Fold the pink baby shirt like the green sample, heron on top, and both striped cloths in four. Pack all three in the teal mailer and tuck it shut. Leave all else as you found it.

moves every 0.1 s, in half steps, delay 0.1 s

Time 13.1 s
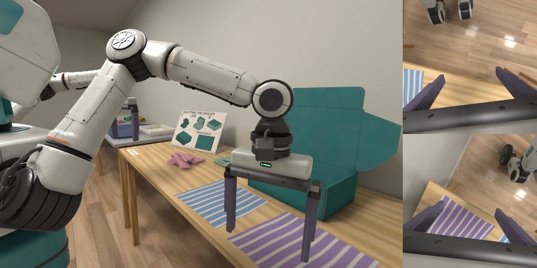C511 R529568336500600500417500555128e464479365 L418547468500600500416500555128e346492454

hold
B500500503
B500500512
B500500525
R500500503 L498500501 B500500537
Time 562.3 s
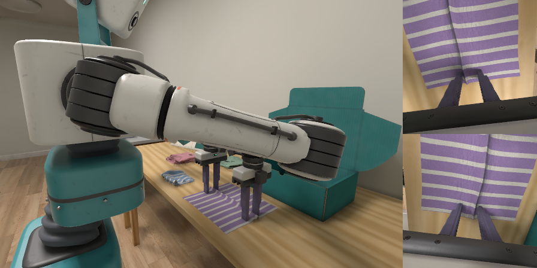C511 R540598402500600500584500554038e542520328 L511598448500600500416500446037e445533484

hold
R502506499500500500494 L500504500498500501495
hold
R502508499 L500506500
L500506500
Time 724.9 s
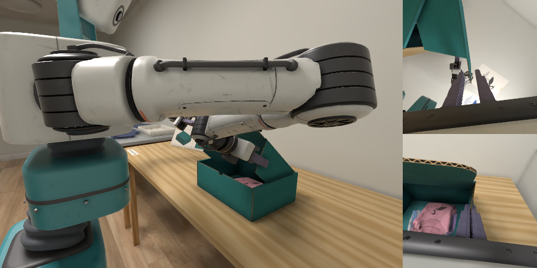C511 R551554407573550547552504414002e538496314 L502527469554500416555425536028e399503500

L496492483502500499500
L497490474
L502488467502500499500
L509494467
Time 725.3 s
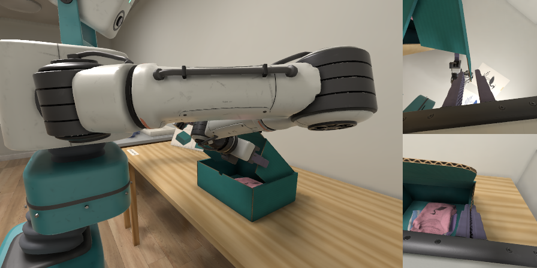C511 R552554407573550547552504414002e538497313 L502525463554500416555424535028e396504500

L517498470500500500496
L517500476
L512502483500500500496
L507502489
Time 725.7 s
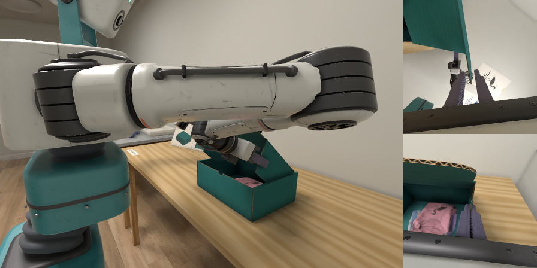C511 R552554407573550547552504414002e538497313 L505525458554500416554424535024e397504500

hold
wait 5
L500500500500500500477
hold
hold
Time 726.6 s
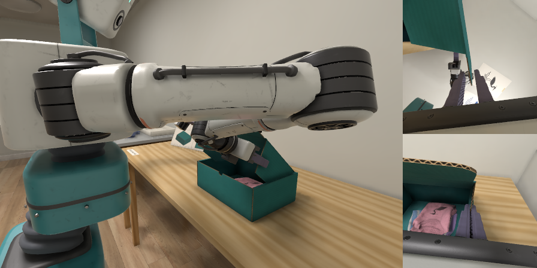C511 R552554407573550547552504414002e538497313 L505525457554500416554424535024e398504500

hold
hold
L500500500
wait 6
R500500500500502500522
hold
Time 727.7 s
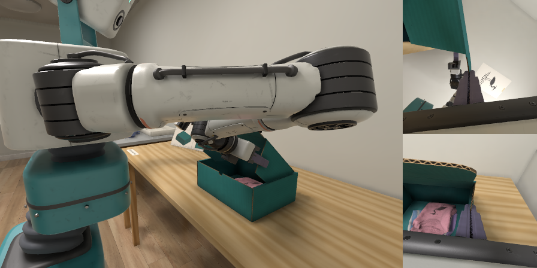C511 R552554407573550547552504414002e538497314 L505525457554500416554424535002e398504500

hold
hold
hold
hold
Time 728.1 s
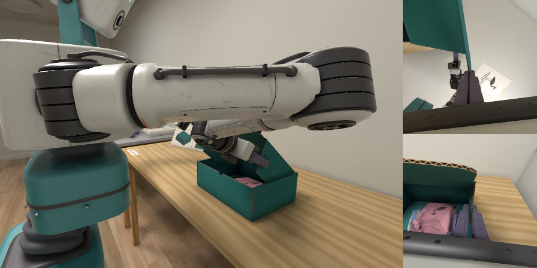C511 R552554407573550546551504414024e538497314 L505525457554500416554424535002e398504500

R501500502
hold
hold
hold
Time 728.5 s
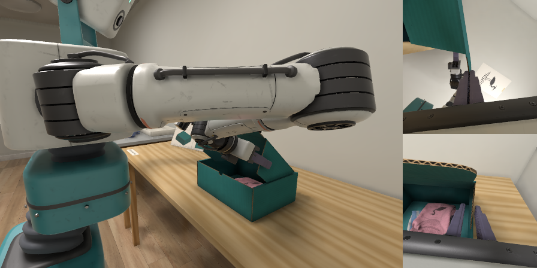C511 R552554407573550546551504414024e538497314 L505525457554500416554424535002e398504500

R492498496500498500500
R481496490500496503500
R467494478497496505500
R453492474491498508500
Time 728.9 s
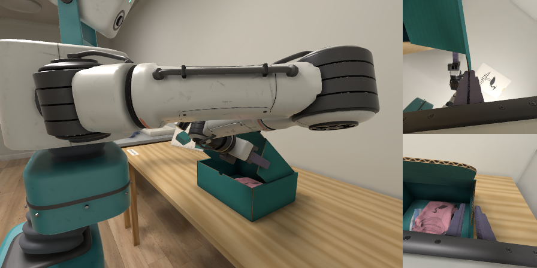C511 R547553405571552547553505415024e537497312 L505525457554500416554424535002e398504500

R445494477488498510500e500476513
R442498486486496514500
R438502497482498520500
R434502508479498522496
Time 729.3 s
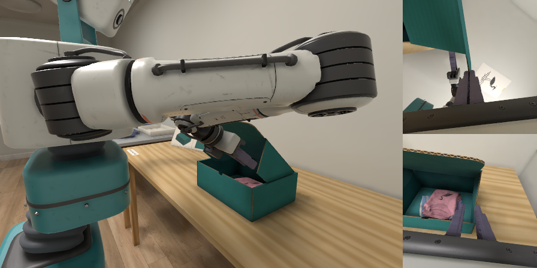C511 R534552402564564542554501416024e537492316 L505525457554500416554424535002e398504500

R440500512481498524500
R448496512482500525496
R450494512483500527500
R452492514483500527500e493476532
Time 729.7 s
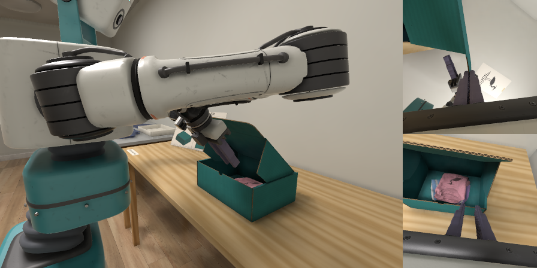C511 R522552405550580532555500416020e537488326 L505525457554500416554424535002e398504500

R455490514482500528496
R460488514482500525500
R472490513487500519496
R484494508493500514500
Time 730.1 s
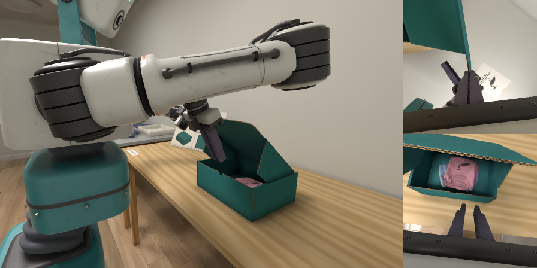C511 R514549408534591522554499416016e535485333 L505525457554500416554424535002e398504500

R493498504498500507496 L500502500
hold
R500500500500498500496
R500500500500500500496
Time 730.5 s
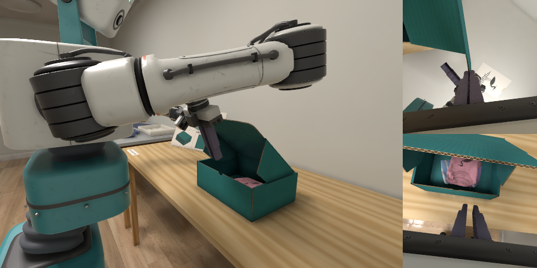C511 R513549408531593521555500416012e535485333 L505525457554500416554424535002e398504500

R500500500500500500497
R500500500500500500497
hold
R503500500500500500497
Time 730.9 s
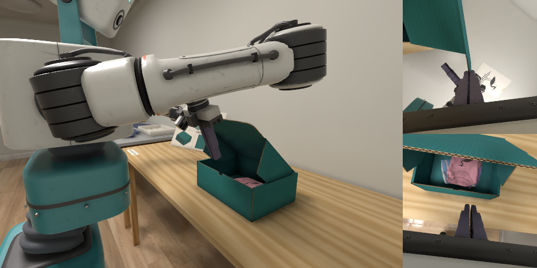C511 R512549408531593521555500416004e535485333 L505525457554500416554424535002e398504500

hold
R500500500
L499502498503500497500
L497504500505500493500
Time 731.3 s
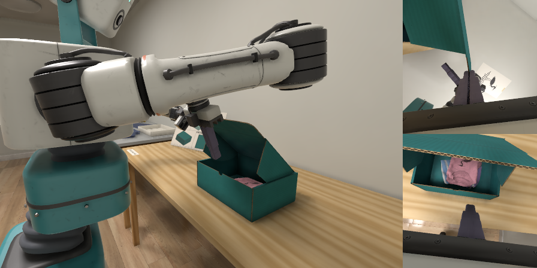C511 R513549408531593521555500416000e535485333 L505525457554500416553423535002e397504500

L496508498508500488500
L495510497512500483500
L495512497515500480500
L495512497515500480500
